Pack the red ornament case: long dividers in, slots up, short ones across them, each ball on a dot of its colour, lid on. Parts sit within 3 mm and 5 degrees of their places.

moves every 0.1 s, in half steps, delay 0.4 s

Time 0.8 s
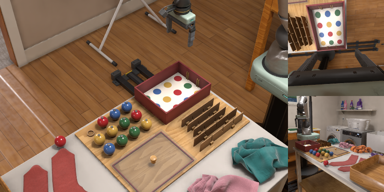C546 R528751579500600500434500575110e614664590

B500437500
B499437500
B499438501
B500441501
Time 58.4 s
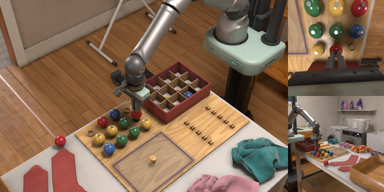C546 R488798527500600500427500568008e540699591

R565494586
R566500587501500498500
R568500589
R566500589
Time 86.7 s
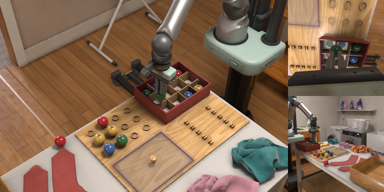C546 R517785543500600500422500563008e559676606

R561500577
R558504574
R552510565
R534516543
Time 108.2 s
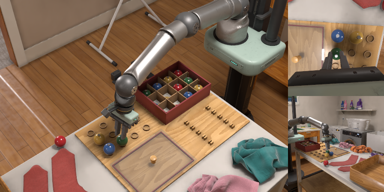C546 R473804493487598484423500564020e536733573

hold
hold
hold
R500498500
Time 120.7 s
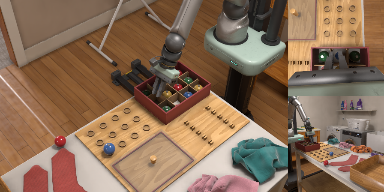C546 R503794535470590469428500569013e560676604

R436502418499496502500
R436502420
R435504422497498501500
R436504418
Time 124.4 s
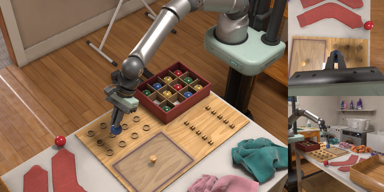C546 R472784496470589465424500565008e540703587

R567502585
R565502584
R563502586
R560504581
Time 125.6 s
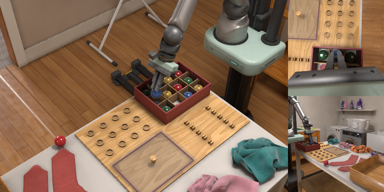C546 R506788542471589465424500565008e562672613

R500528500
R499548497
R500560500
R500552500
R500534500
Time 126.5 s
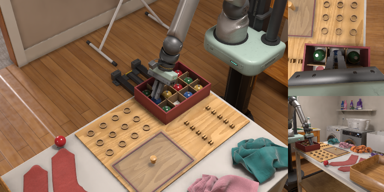C546 R506801542471589466424500565008e558677604

R500500500500500500505
hold
hold
R500492500
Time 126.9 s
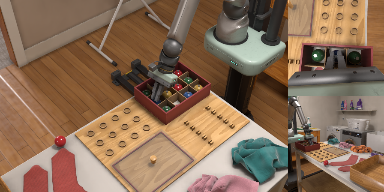C546 R506803542471589466424500565008e558678604

R500478500
R500458500
R500438500
R500436500
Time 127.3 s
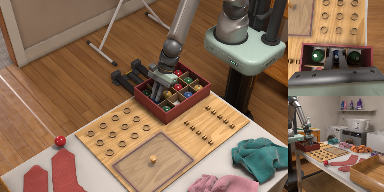C546 R506802542471589466424500565013e558677604

R500452500
R500472500
hold
hold
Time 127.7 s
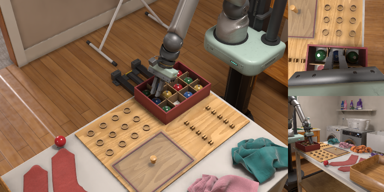C546 R506792542470589465424500565013e562672612

hold
hold
R500498500
hold
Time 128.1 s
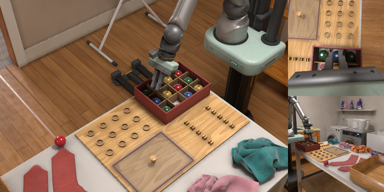C546 R506786542471589466424500565013e563671614

Re501508509
Re506516515
R500498500e511522518
Re513524519
Re513526517
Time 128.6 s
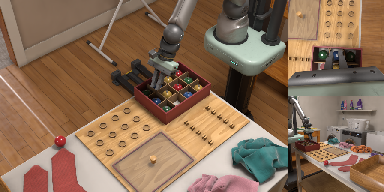C546 R506786542471589466424500565013e563672614

Re515528518
Re514528515
Re513526513
Re511522510
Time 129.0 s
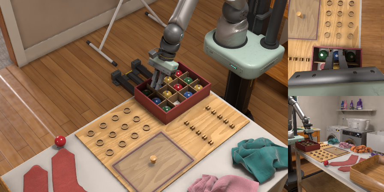C546 R506786542471589466424500565013e566677618

R500502500e508518507
Re503512505
hold
hold
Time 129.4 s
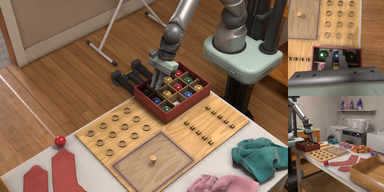C546 R506786542471589466424500565013e569682621

hold
R493504496501494503540
R485504493504488508500
R473506487505482510500
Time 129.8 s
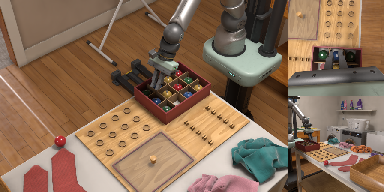C546 R506786542471589466424500565013e569684622

R466508483508474513500
R458510480510470516500
R456508479511470518500
R456508479511470518500
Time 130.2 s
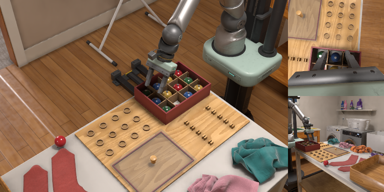C546 R503787540469589465419495558053e566685621

R456510479511470518500
R456510479511470518500
R456510479511470518500
R456508479512470521500
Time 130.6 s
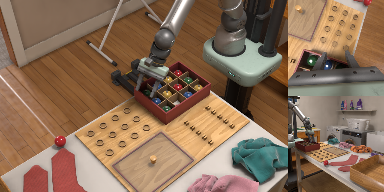C546 R493789536466587465409480537053e559689617

R456508479512470521500
R457508478513470519500
R454508479511470518500
R456508479511470518500
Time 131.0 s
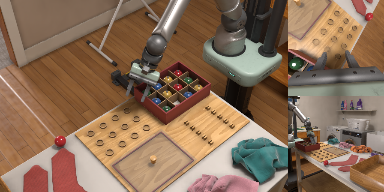C546 R483791531462585464408464512053e552694614

R456508479513470519500
R456508479515470519500
R456510479515472519500
R456510479513472519500
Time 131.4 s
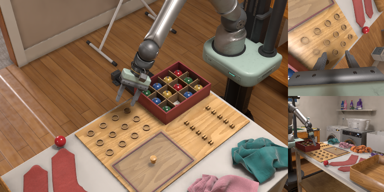C546 R472793526458583463415450483053e545699611

R457508478513472519500
R456508479515472519500
R459508478515472518500
R456508479515472518500
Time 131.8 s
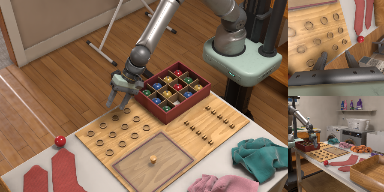C546 R464795521455581462427442462053e538706608

R454508479515472519500
R457508478514472521500
R456510479516472522500
R456508479517472520500
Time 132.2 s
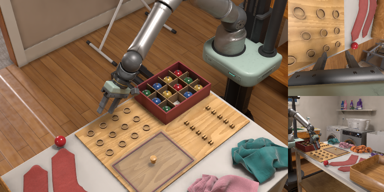C546 R453797516452579462449439439053e531714606

R457508478515474519500
R456508479514474521500
R459508478513474523500
R456506479513476525500
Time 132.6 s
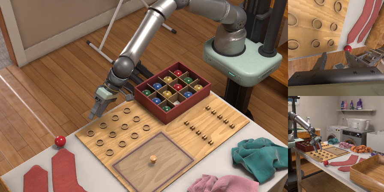C546 R444799512449576461471441424053e526723603

R456506479513476525500
R459506478512478527500
R459506478512478529500
R461504479512478529500
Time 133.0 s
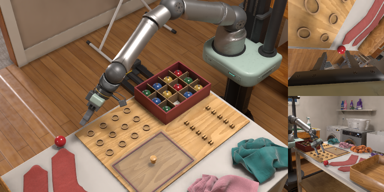C546 R433800507443571458500449414053e522733600

R457506482512480529500
R459504478511482531500
R461504479510482533500
R462504481511484531500
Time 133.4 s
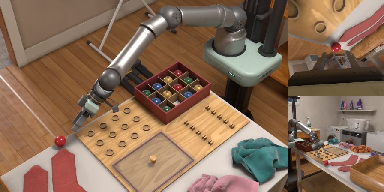C546 R424802502436562454524460412053e519742596

R464502482510486528500
R473502485508490521500
R482502492506494515500
R491500495501498509500
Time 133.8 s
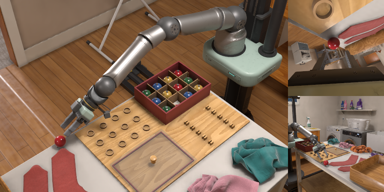C546 R415803498430551450544476413053e519753591

hold
R500498500
hold
hold
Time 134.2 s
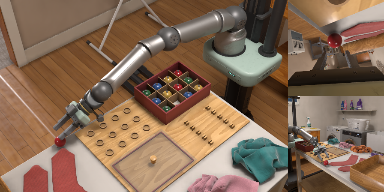C546 R412803496427546449549483415053e519761588

hold
R500508500
R503520499
R504534495
R504542495
R504536495
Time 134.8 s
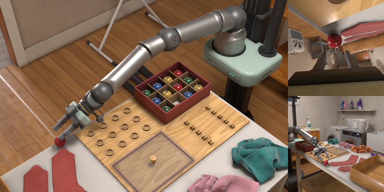C546 R412803496427545449549483415053e519761588

R503520497
R501510498
hold
hold
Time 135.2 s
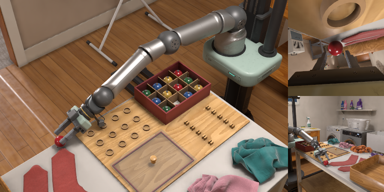C546 R413811495427545449549483415053e520766586

hold
R500500500500500500460
R500500500500500500460
R500500500500500500460
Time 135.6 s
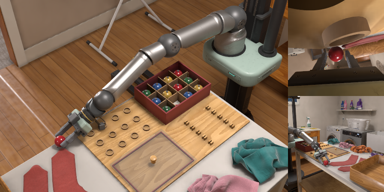C546 R413813495427545449549483415053e520767586

R500500500500500500490
R500498500500500500490
R502486501501500498490
R504474501499500496500
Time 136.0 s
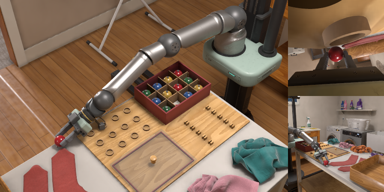C546 R413813495427545449549483415043e520767586

R511472504494500485500
R520476504491500476500
R525482506489502469500
R530490505488502465500
R530492505486502464500
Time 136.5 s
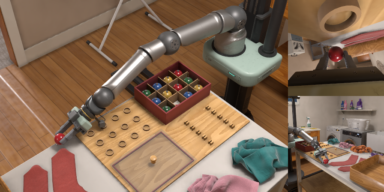C546 R414809495429548448548479415043e519763588

R532492506486502464500
R532496506486502464500
R532498506486504464500
R532498506486504464500
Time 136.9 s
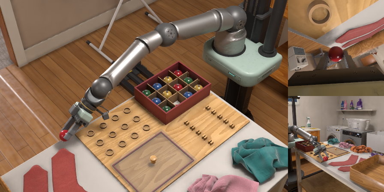C546 R420805496442559444539460417043e516757594

R532496506486504466500
R532498506486506466500
R532498506486506464500
R532498506489504463500
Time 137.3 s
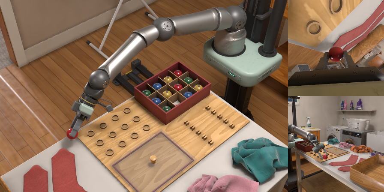C546 R427804498457567439523443421043e513756600

R532500506491504463500
R532500506491504463500
R532500506491506463500
R532500506493506462500
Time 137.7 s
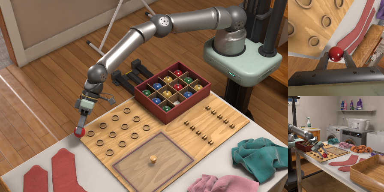C546 R434804499474570434502432427043e511755604

R532498506493504462500
R531500508495504463500
R531500508495504463500
R532500506495504463500
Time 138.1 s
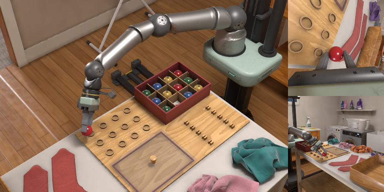C546 R442804500491571430479430432043e510757607

R532500506497504463500
R531500508498504461500
R532502506498504461500
R532504506500504462500
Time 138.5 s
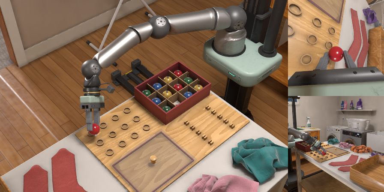C546 R449804502510567427455438436043e509760607

R531504508500502462500
R531506508500502462500
R531508508500502462500
R527514507501502465500
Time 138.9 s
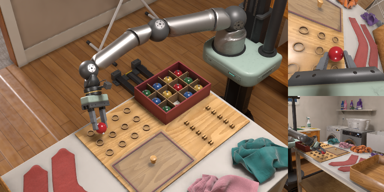C546 R455804503525562426438451438043e509764607

R523522506501500471500
R516528503502500482500
R508528501
R502518501501500498500
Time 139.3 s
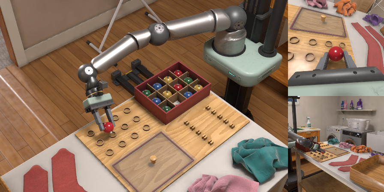C546 R462806505540553425426471440043e509769605

hold
hold
R500502500500500500511
hold
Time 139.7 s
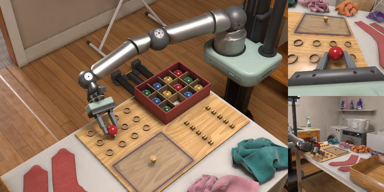C546 R464811506545550426424478439043e509774604

hold
hold
R500498500
R502486501
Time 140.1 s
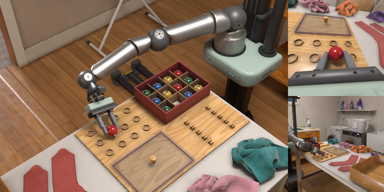C546 R464811506545550426424478439054e509774604

R505468504501500503500e488478530
R506452506508502507500
R506444506515502513500
R506452502521502519500
R502466501526504523500
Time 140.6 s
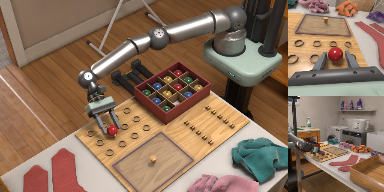C546 R465808506544550426424477439054e508771607

R501474498526504523500
R500476500526504523500
R499482502528504524500
R499482502527504526500
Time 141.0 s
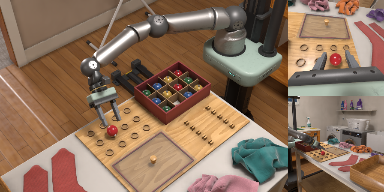C546 R466798507535566434426477437054e508757610

R497482501527504526500
R497484501528504524500
R498486499526504523500
R498486499525504525500
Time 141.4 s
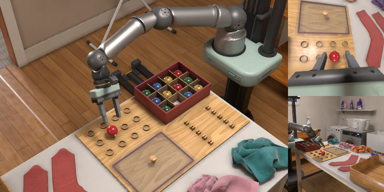C546 R466793507519583448428476435054e513745606

R497484501527504526500
R499486502527504526500
R499488502525504525500
R499488504528504524500
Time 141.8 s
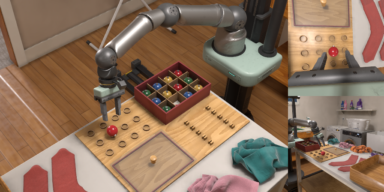C546 R465789507499595469431476432054e520738598

R497486501527504526500
R497488501525504525500
R499486504525506525500
R500490500527504526500
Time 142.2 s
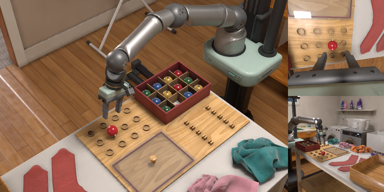C546 R465787508482597486433478430054e527735590

R500490500527504526500
R497494501525504525500
R499496502525504525500
R499500502525504525500
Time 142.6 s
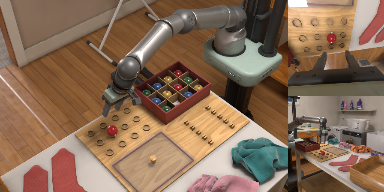C546 R464784508463593506435479427054e535736580

R500514500524504524500
R500534500522504522500
R500562500515502513500
R500580500
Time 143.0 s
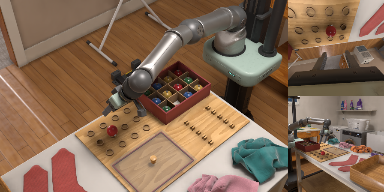C546 R464783508445579527436481425054e541742571

R499566504
R500544500
R501520498
hold
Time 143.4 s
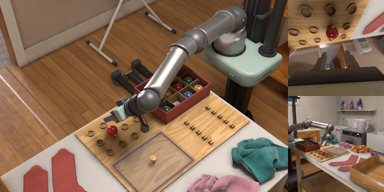C546 R464795508439572534437482425054e543748568

hold
hold
R500508500
R498520499
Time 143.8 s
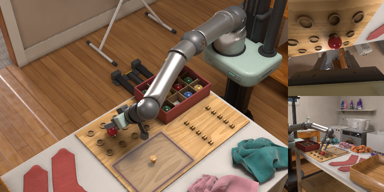C546 R464801508439572534437482425054e543750567

R495536496
R496546494
R496538494
R497524497
R498512499
